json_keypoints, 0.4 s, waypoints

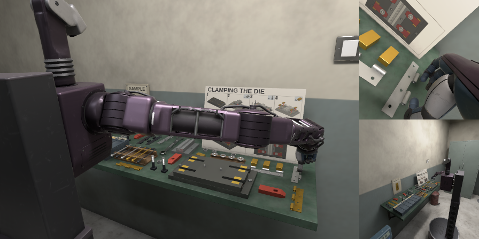R 456 -609 41, 0 0 -100, 99 -12 0, 19, tips 14 17 90, 14 61 91, 5 37 62, -8 34 56, -18 33 50. Base. Camera -373 -512 469, 88 38 -29, 39 -92 -5
{"arm": {"points": [455.6, -608.4, 160.7, 436.4, -606.3, 40.7, 475.1, -611.1, 40.8], "thumb": [14.2, 17.3, 90.2], "index": [13.8, 61.0, 91.4], "middle": [4.8, 36.7, 62.3], "ring": [-8.4, 33.9, 55.5], "little": [-17.9, 33.0, 50.1]}, "base": [0.0, 0.0, 0.000]}

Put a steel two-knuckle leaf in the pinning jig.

{"arm": {"points": [453.1, -614.5, 119.9, 433.9, -611.6, -0.1, 472.3, -617.0, -0.1], "thumb": [14.0, 16.5, 90.3], "index": [13.3, 61.0, 91.5], "middle": [4.8, 36.8, 61.7], "ring": [-8.5, 33.8, 56.1], "little": [-17.2, 33.2, 49.6]}, "base": [0.1, 0.1, 0.000]}
